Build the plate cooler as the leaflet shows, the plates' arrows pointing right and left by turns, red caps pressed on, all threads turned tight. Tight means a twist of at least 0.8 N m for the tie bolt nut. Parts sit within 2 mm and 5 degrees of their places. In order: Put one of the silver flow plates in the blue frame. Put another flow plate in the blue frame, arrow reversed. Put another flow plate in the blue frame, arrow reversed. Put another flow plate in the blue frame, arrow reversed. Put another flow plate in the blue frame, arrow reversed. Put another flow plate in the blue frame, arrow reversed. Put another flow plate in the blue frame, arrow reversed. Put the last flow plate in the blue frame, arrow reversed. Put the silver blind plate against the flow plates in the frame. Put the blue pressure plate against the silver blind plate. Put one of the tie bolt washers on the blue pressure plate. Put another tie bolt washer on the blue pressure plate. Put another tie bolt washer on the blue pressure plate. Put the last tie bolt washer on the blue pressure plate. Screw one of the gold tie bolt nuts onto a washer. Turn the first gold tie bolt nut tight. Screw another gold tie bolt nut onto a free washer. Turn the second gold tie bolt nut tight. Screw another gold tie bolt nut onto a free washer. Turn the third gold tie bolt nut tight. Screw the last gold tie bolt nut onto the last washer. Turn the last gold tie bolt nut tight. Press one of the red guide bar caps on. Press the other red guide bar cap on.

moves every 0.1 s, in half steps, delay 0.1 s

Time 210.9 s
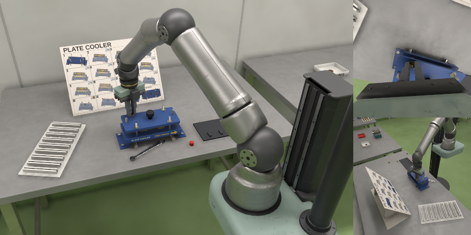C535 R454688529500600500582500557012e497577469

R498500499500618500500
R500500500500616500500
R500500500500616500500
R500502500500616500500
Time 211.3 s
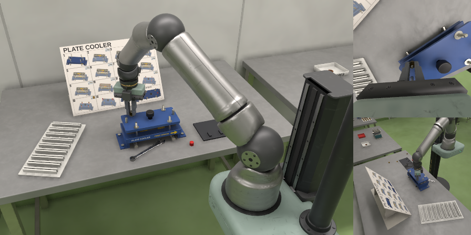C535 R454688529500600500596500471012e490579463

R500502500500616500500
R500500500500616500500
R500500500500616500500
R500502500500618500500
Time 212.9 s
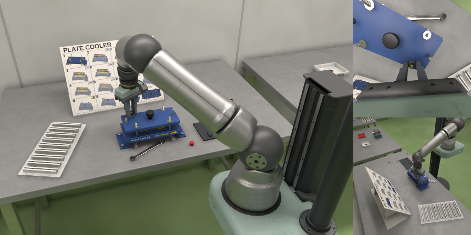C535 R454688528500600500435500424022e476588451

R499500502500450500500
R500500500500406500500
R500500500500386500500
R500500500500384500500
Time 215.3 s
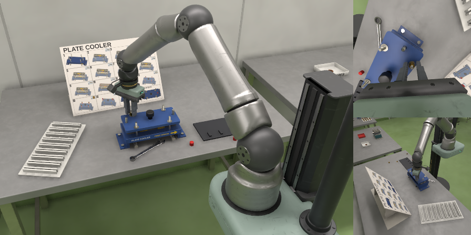C535 R453688529500600500410500543022e510578480

R500500500500382500500
R500500500500382500500e533514530
R500500500500384500500
R502502501500392500500
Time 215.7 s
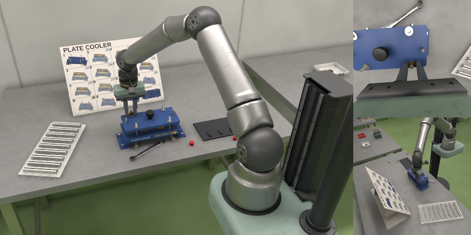C535 R453688529500600500410500456022e516581486

R500500500500434500500
R500500500500478500500
hold
hold
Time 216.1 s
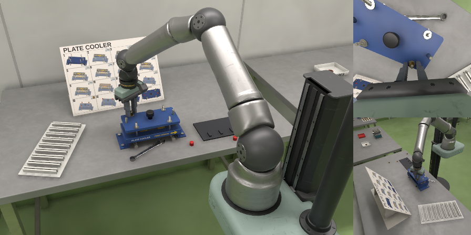C535 R453688529500600500435500424022e520583489

R500500500500500500478
hold
hold
hold
R501500498500510500500
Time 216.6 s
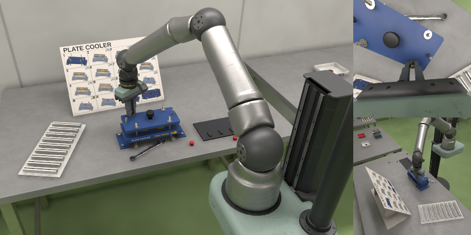C535 R454688529500600500435500424012e520583489

R501500498500550500500
R501500498500594500500
R501500498500614500500
R501500498500618500500
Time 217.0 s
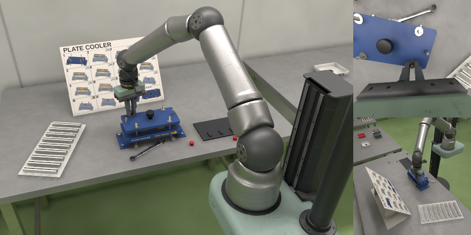C535 R454688529500600500412500453012e518581487

R499500497500618500500
R499500497500612500500
R499500497500584500500
R499500497500554500500
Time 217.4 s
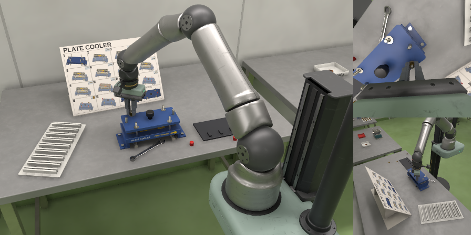C535 R454688529500600500408500538012e511578481

R498500499498540499500
R498500499498538499500
R498500499500538500500
R498500499500544500500
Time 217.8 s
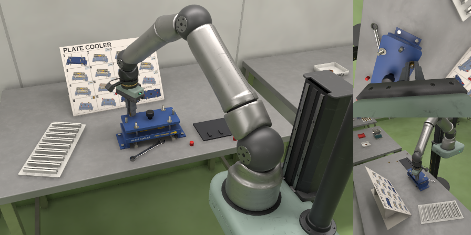C535 R454688529500600500427500569012e509578479

R498500499500572500500
R498500499500596500500
R498500499500580500500
R498500499500554500500
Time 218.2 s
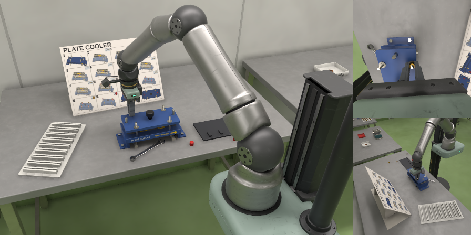C535 R454688529500600500472500596012e505577476

R498500499500542500500
R498500499500538500500
R498500499500538500500
R498500499500542500500
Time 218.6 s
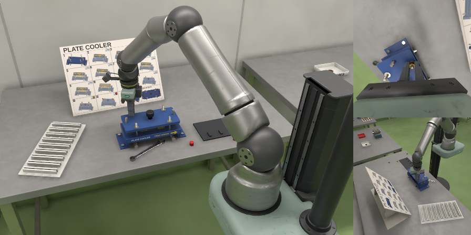C535 R454688529500600500509500600012e502577473

R498500499500570500500
R498500499500600500500
R498500499500614500500
R497500501500616500500
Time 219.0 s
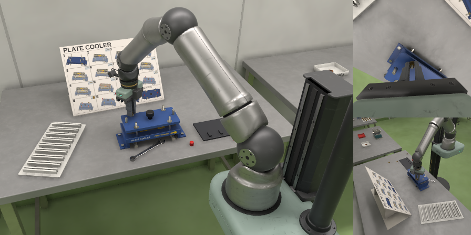C535 R454688529500600500559500581012e498577470

R497500501500616500500
R497500501502612501500
R497500501502584501500
R499500502500554500500
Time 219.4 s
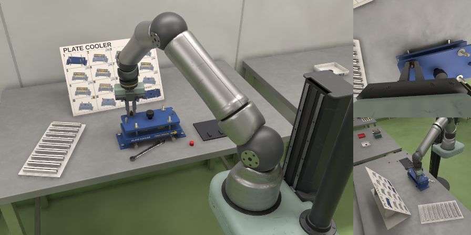C535 R454688529500600500600500506012e491579464

R499500502500540500500
R499500502502538501500
R499500502502538501500
R499500502500544500500e495502496
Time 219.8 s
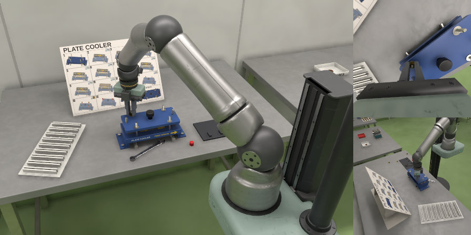C535 R454688529500600500595500470012e489580462

R500500500500570500500
R500500500500594500500
R500500500500580500500
R500500500500554500500
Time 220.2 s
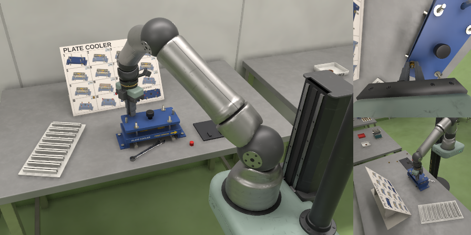C535 R454689529500600500567500426012e486581459

R500500500500542500500
R500500500500538500500
R500500500500538500500
R500500500500538500500
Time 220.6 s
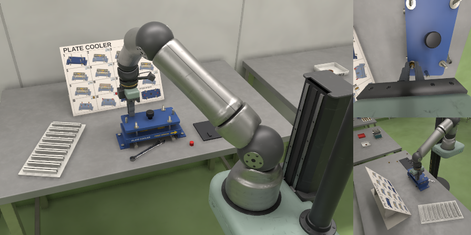C535 R454689529500600500536500407012e483583457

R500500500500538500500
R500500500500538500500
R500500500500538500500
R500500500500538500500
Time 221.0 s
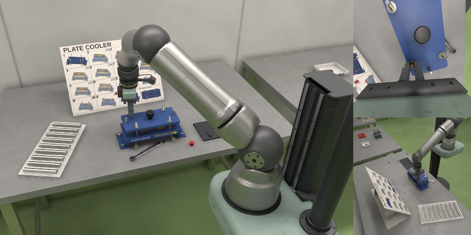C535 R453689529500600500507500400012e481584456

R500500500500538500500
R500500500501544498500
R500500500500572500500
R501500498500600500500
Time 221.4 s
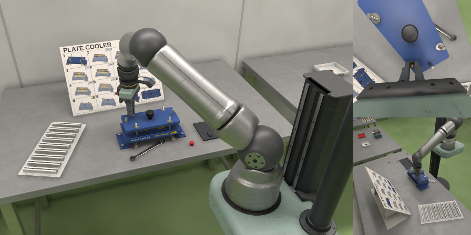C535 R454689529500600500475500403012e479586454

R500500500500496500500
hold
hold
hold
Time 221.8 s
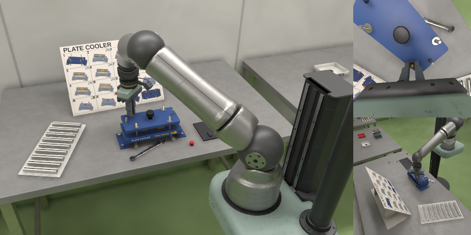C535 R453689529500600500461500408013e478587453

hold
R500500500500500500514
hold
hold
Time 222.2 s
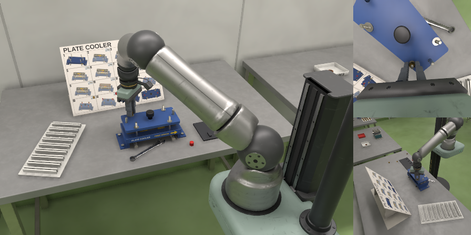C535 R453689529500600500462500408027e478587453

hold
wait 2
R500474500
R507448503500496500500
R542448514500472500500
